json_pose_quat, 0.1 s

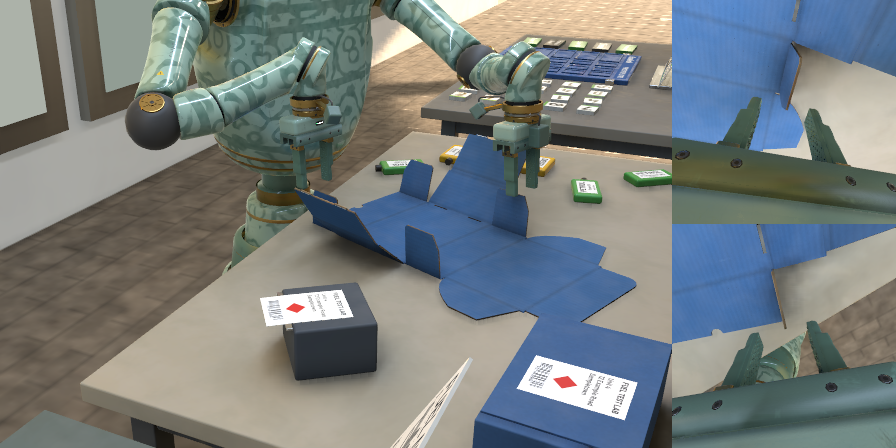R 310 -158 98, 7 1 -100, 4 -100 -1, 51. L 585 102 97, 10 1 -99, -3 100 0, 50. Base. Camera 1364 -1011 589, -70 60 -40, 65 76 0
{"right": {"position": [0.310, -0.158, 0.098], "rotation": [0.004, -0.999, -0.022, -0.033], "gripper": 0.051}, "left": {"position": [0.585, 0.102, 0.097], "rotation": [0.051, -0.016, 0.999, 0.003], "gripper": 0.050}, "base": [0.000, 0.000, 0.000]}

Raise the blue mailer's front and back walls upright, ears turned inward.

{"right": {"position": [0.311, -0.157, 0.086]}, "left": {"position": [0.587, 0.102, 0.085], "rotation": [0.051, -0.017, 0.999, 0.002]}}
